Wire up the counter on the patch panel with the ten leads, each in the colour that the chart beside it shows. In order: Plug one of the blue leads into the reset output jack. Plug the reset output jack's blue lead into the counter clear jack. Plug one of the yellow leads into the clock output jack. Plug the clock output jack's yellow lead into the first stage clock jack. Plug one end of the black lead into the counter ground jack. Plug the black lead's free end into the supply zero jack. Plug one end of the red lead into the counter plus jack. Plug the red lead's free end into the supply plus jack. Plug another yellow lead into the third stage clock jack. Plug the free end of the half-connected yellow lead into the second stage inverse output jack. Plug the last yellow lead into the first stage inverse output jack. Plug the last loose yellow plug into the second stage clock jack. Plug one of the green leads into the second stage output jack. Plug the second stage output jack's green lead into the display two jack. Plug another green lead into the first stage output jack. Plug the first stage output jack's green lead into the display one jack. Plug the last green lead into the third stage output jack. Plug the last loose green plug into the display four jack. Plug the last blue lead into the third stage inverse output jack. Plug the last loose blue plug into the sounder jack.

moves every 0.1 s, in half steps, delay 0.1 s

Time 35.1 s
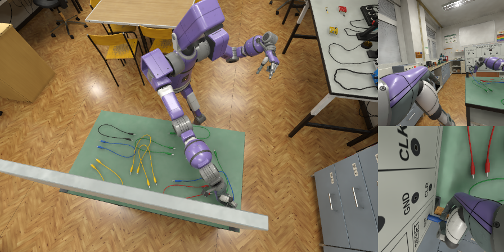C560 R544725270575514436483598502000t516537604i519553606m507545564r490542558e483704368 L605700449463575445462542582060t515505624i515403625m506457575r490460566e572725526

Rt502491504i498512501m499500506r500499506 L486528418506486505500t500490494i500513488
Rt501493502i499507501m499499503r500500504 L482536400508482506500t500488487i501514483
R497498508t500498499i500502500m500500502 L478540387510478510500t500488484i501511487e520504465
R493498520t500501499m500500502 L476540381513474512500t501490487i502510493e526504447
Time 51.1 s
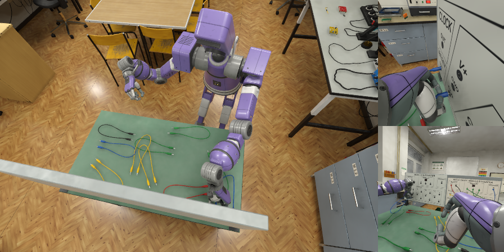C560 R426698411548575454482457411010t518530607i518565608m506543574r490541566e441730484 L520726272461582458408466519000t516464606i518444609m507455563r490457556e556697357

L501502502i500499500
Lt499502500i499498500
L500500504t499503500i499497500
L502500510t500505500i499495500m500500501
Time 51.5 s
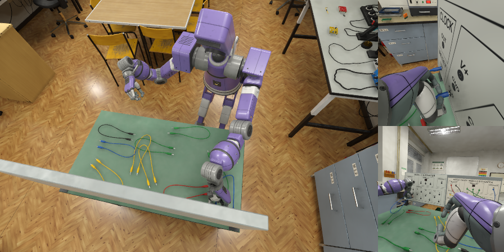C560 R426698410548575454482457411010t518530607i518565608m506543574r490541566e441730484 L520726272461582458408466519003t516466606i518442609m507455563r490457556e557698357

L505502515t501504500i499494499m500501505r500502504
L506502517t502501500i500496499m500502507r500501505
L502502514t502499500i500499499m500502508r500501505
L499504512m500500506r500501506
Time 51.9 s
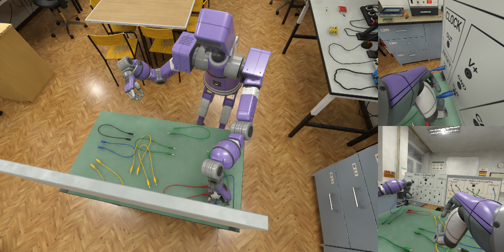C560 R426698410548575454482457411010t518530607i518565608m506543574r490541566e441730484 L521726275461582458408466519009t517470606i518437608m507457568r490458560e559702358

Lm500499504
Lr500501504
Lt500499500i500502500m500500502
Lt500495500i501505500
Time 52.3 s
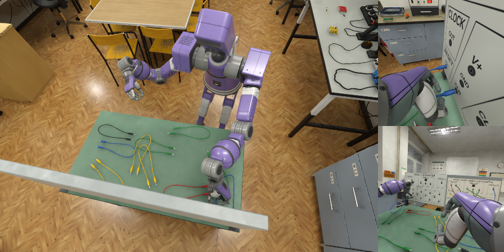C560 R426698410548575454482457411010t518530607i518565608m506543574r490541566e441730484 L521727276461582458408466519008t517469606i518437608m507456573r490459565e559703358

hold
Li501505500
Li500505500
Lt500499500i500505500
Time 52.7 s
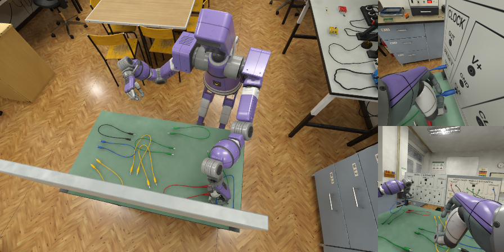C560 R426698410548575454482457411010t518530607i518565608m506543574r490541566e441730484 L521727276461582458408466519000t517464606i519443608m507457575r490459566e559703358

Lt500498500i500505500
Lt500497500i500500499
Lt501497498i501505497m500500499
L500502500t501490494i502511493m500500497r500500497
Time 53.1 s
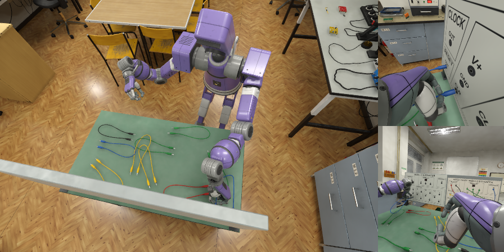C560 R426698410548575454482457411010t518530607i518565608m506543574r490541566e441730484 L521727276461582458408466519000t517463607i519445608m507457575r490459566e559703358

Lt502485490i504517489
L499500494m500500497r500500497
L496500486t502484491m500500497r500500497
L494500483i503516489m500500497
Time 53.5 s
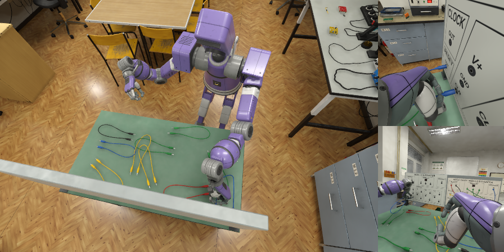C560 R426698411548575454482457411010t518530607i518565608m506543574r490541566e441730484 L521727276461582459408466519000t517462605i519447608m507457571r490459562e559703358

L496498478m500500497r500500497
L495498474t504485491m500500497r500499497
L493498470498500501500
L495500476m500500497r500499497
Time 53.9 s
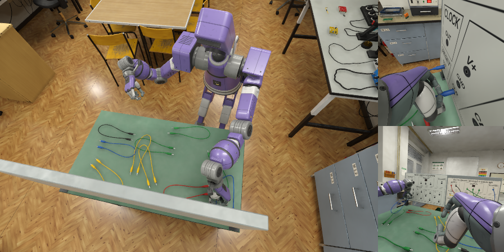C560 R427698411548575454482457411010t518530607i518565608m506543574r490541566e441730484 L521727275461583459408466518000t516462605i519447607m507457567r490459559e557700358

L495498476
Lm500500497r500499498
hold
Lm500499498
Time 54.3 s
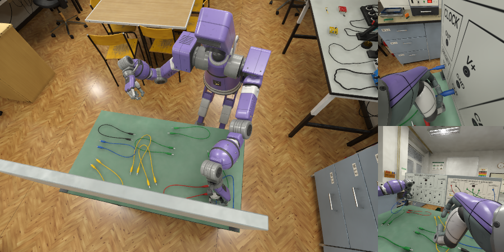C560 R427698411548575454483457411010t518530607i518565608m506543574r490541566e441730484 L521727275461583459408466518000t516462605i519447607m507457564r490458556e557699358

R490506493502504499500 L498500486t503489494i502512493m500499501r500500501
R481514493501508497500 L501500497500500500500t502498499i500501498m500500506r500501505
R464524488502520495500 L500500500t502507502i499491500m499501509r500503507
R449534484504532494500 L500502500t501509501i498488500m499501509r500502507
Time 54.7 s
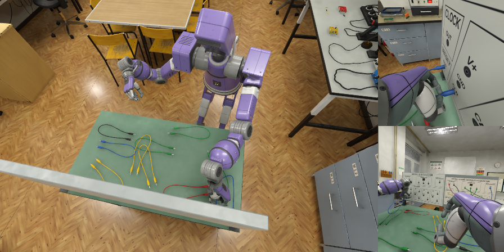C560 R424700410547574452478458412010t518530607i518565608m506543574r490541566e442730485 L521727275461582458408466518000t516463605i519446607m507456567r490458559e557701358

R436542481506544493500 Lt501509502i498488501m500501504r500501506
R431546479509554491500 L501500502t500505501i499495501m500500502
R430546477510562489500 L504492509t500501500m500499501e514504498
R432544476510566489500e527522487 L512484521i500501500
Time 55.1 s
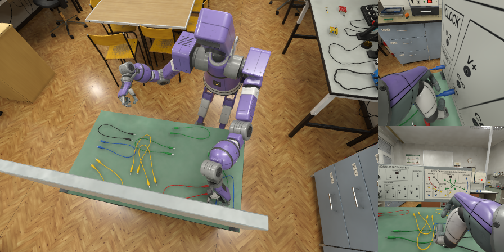C560 R407710404531575441442466426010t518530607i518565608m506543574r490541566e447734485 L521727275461582459408466518011t517472607i517434608m506457573r490460566e559701358

R437542478508564490500e523522478 L523470540
R440540479508562490500e517518470 L529460557
R452532482507550492500 L527464554503504501500i500501500
R465520485505536496500 L518466534503508503500e553490486
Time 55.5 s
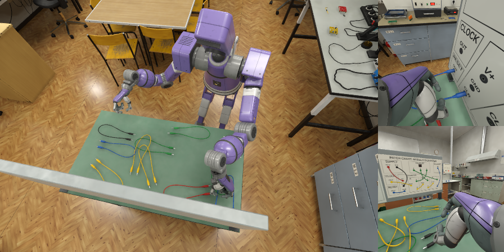C560 R394718400511577437414476456010t518530607i518565608m506544574r490541566e451737480 L526719286461582459408465519011t517471606i517435608m506456574r490460566e566707359

R471518489505528496500 L519478527506508504500e584456468
R475516489505526496500 L523486527508508503500e579458475
R475516489503526497500 L523488527510510502500e560470486
R459526484505534496500 L521484526515522509500e566468490
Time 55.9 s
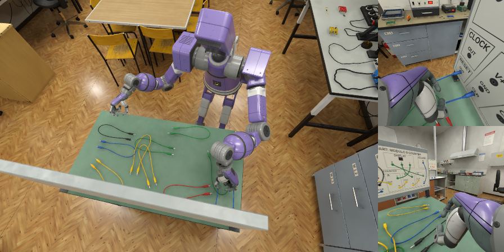C560 R389721398502578438407480471010t518530607i518565608m506543574r490541566e451738476 L529716291457583464410463522010t517471606i517435608m506456574r490460566e578701355

R436542477507548492500 L526488523523540516500e585462494
R435542475507546492500 L529492520525552521500e591466502
R448534478506532495500 L528496518521558526500e581482509
R467522486503518497500 L526494519515560528500
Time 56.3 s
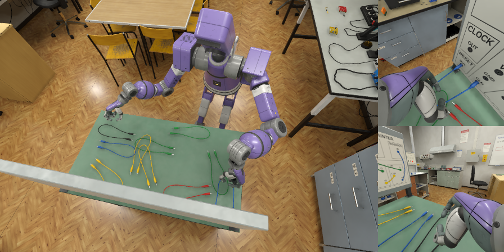C560 R375730393488582443401486501010t518530607i518565608m506544574r490541566e450739463 L534714298438579496428446544010t517471606i517435608m506456574r490460566e598694355

R485508496502508499500 L525492517507560530500
L527492516499558531500
R500500500 L531492514494558534500
L534490517485554534500
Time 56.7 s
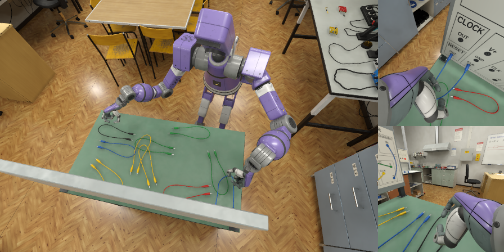C560 R373731392486582445401486505010t518530607i518565608m506544574r490541566e450738461 L539712302428565523461435565010t517471606i517435608m506456574r490460566e608696359

L540488519478550532500
L546486523468550530500e557524542
L547486525462546528500
L551486529457542526500
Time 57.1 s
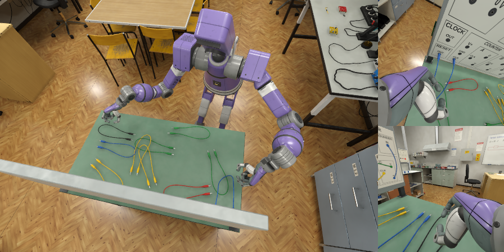C560 R373731392486582445401486504010t518530607i518565608m506544574r490541566e450738461 L547709307426555539504446584010t517471606i517435608m506456574r490460566e620699366

L553482535452536524500
L557482542446534521500
L559482548443530515500
L561482556442526509500e545526578
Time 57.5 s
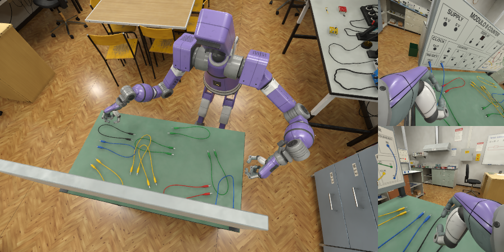C560 R373731392486582445401486504010t518530607i518565608m506544574r490541566e450738461 L559705315428558537533483593010t517471606i517435608m506456574r490460566e633702379

L562480562441524505500e525548579
L567478573437522503500e510566584
L572478586438518500500
L567480584450514497500
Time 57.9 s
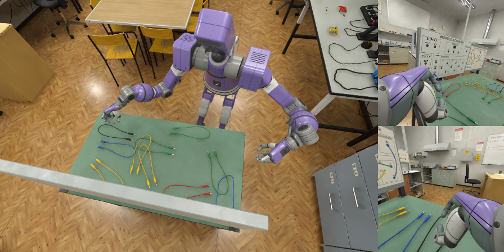C560 R373732392486582445401486504010t518530607i518565608m506544574r490541566e450738461 L572700329431570519548525584010t517471606i517435608m506456574r490460566e639711397

L556486573463510495500
L533492548478508495500
L514498520492504497500
hold
